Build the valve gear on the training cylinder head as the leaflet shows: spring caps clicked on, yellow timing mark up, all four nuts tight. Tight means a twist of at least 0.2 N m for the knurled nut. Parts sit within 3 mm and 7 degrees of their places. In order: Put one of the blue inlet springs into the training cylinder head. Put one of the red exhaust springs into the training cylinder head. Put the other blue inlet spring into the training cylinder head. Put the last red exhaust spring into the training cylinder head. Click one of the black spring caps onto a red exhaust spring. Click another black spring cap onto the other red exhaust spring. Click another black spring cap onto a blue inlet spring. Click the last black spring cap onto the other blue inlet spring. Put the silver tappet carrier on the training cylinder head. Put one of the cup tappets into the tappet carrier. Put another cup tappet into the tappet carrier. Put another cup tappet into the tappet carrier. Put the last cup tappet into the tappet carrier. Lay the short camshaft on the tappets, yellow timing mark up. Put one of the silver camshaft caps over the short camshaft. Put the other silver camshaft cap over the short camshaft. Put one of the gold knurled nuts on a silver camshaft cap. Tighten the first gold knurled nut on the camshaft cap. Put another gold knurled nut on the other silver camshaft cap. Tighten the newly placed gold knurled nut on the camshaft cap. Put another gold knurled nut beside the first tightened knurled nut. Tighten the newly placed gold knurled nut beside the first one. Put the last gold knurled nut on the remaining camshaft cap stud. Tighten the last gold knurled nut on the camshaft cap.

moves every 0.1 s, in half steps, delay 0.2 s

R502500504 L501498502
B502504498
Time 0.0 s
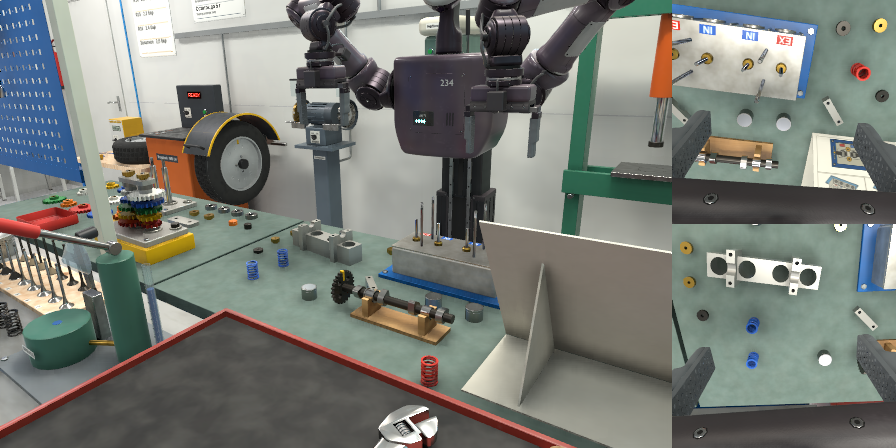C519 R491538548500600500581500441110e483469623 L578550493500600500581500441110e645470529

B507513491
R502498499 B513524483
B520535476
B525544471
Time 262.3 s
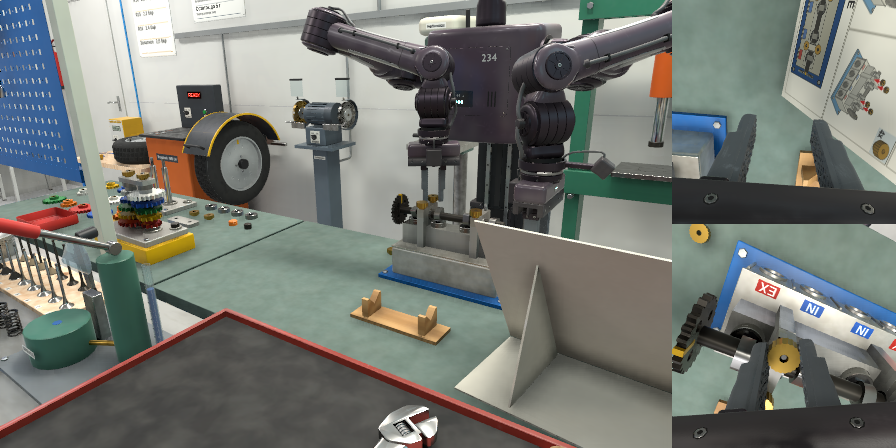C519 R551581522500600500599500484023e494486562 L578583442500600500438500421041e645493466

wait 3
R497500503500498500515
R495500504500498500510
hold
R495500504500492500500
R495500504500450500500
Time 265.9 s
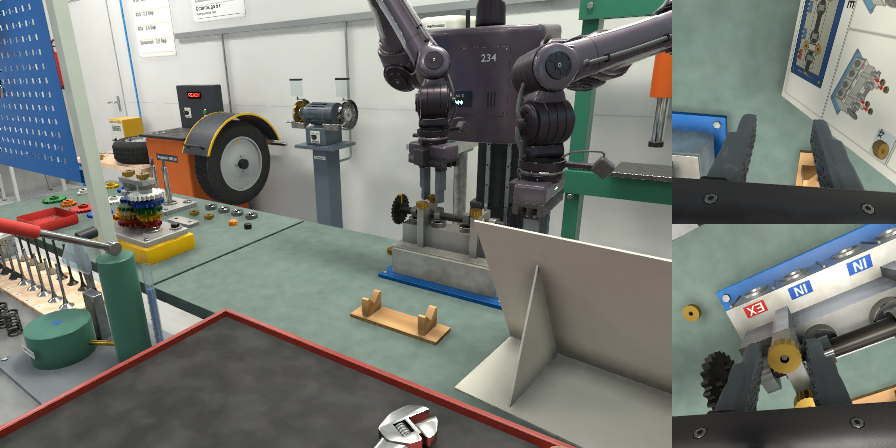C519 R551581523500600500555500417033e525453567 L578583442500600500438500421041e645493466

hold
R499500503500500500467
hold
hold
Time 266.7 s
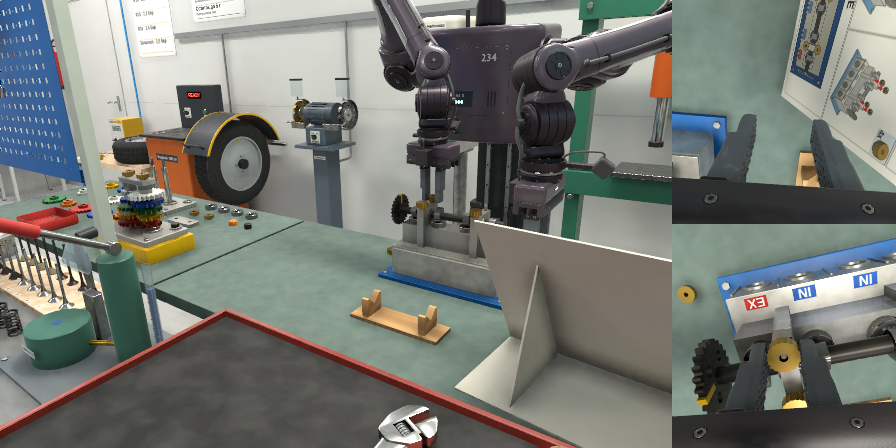C519 R551581522500600500570500429024e526452566 L578583442500600500438500421041e645493466

R498498505500550500500
R500498504500592500500
R500500504500610500500
R500500504500614500500
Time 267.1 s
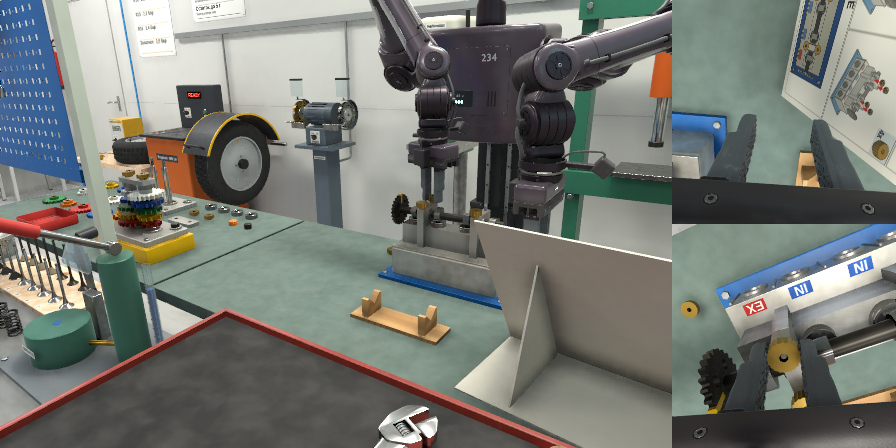C519 R551581522500600500558500419024e524453566 L578583442500600500438500421041e645493466

R500500504500614500500e471522494
R499500503500614500500
R501500502500614500500
R501500502500614500500
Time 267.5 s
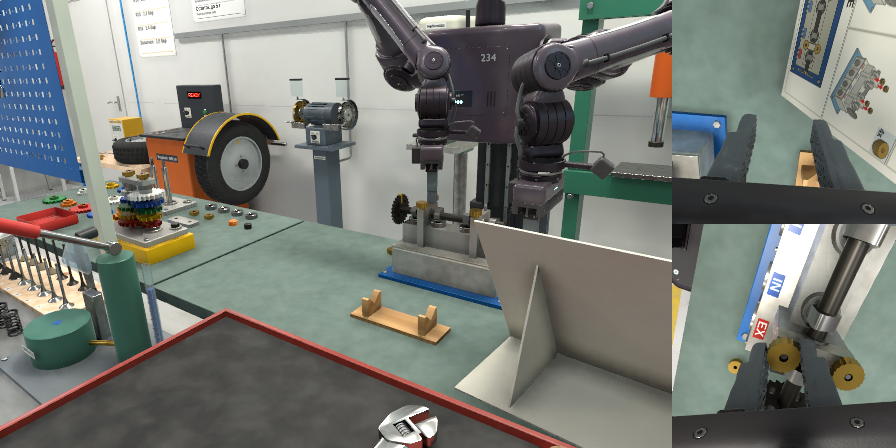C519 R551581523500600500477500403024e517457566 L578583442500600500438500421041e645493466

R500500500499614498500e473524495
R498500501499614498500
R497500499500614500500
R497500499500614500500e475528494
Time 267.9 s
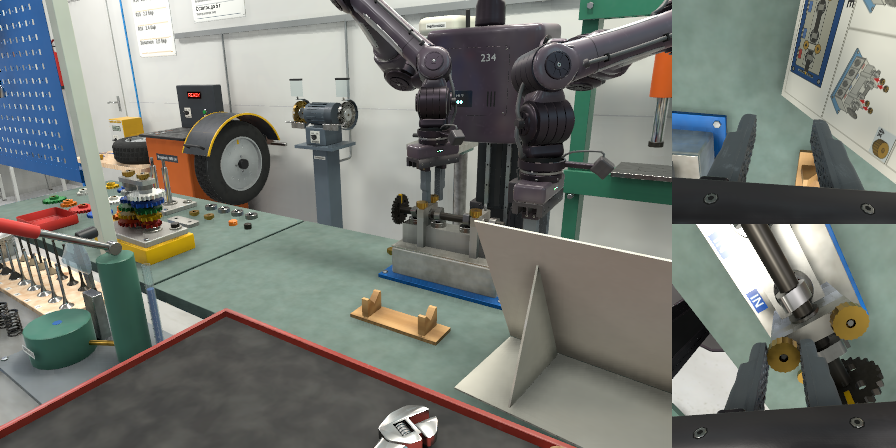C519 R551581523500600500406500465024e510463565 L578583442500600500438500421041e645493466

R497500499499614498500
R496500500500614500500e479526496
R496500500500616500500
R496500500498616501500
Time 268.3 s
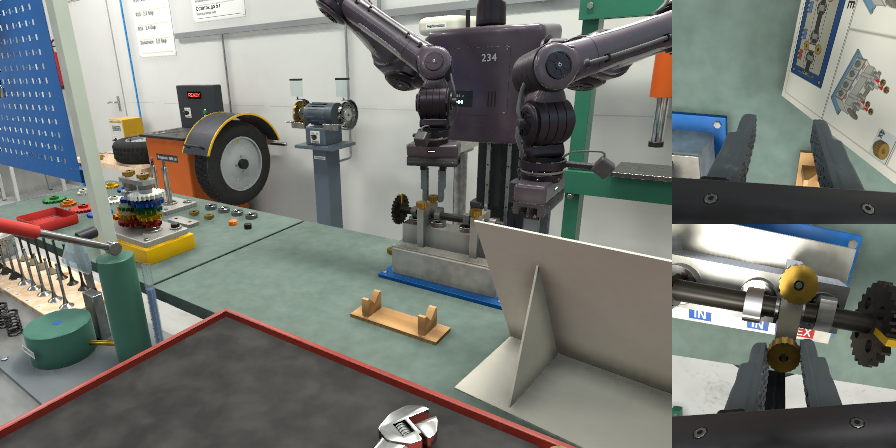C519 R551581523500600500408500539024e504469564 L578583442500600500438500421041e645493466

R494500501498614501500e483524497
R494500501500614500500
R494500501500614500500
R492500501500614500500e488524497
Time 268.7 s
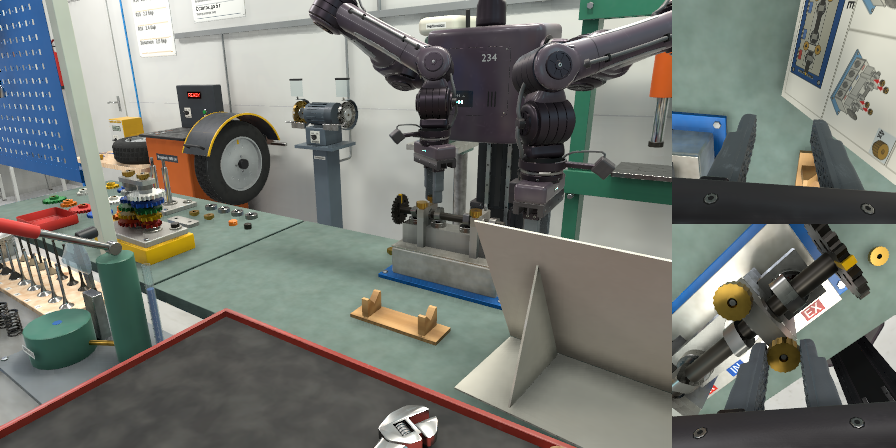C519 R552581523500600500481500598024e500474563 L578583442500600500438500421041e645493466

R493500503501614502500e491520495
R493500503501614502500e491524495
R494500505501614502500e489524496
R494500505500614500500e490522498
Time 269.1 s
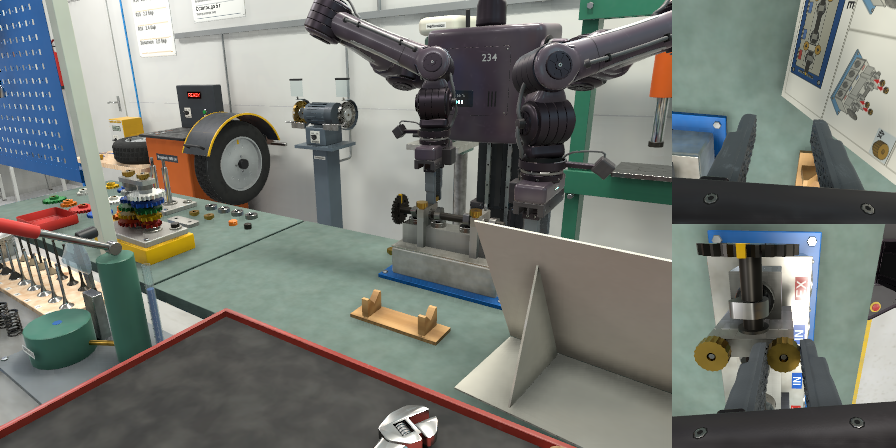C519 R552581522501600500554500584024e497480563 L578583442500600500438500421041e645493466

R494500505502616499500e492522497
R494500507502608499500
R496500506500566500500
hold
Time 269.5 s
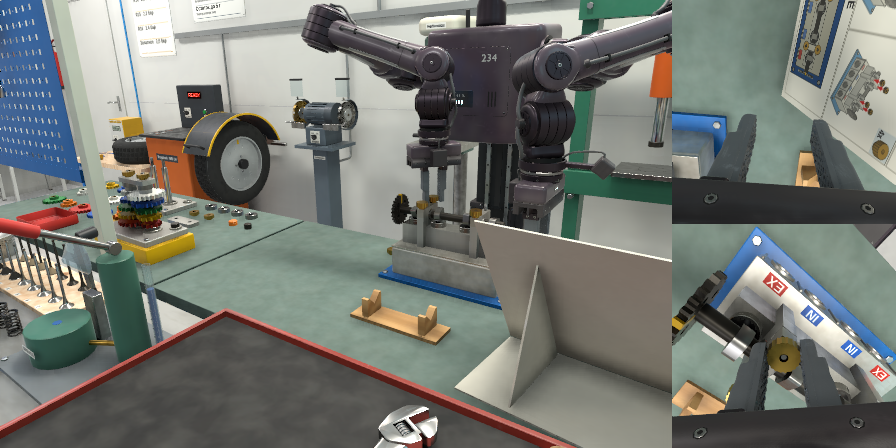C519 R551581522500600499599500513024e495485563 L578583442500600500438500421041e645493466

hold
hold
R500498504500500500500
hold
hold
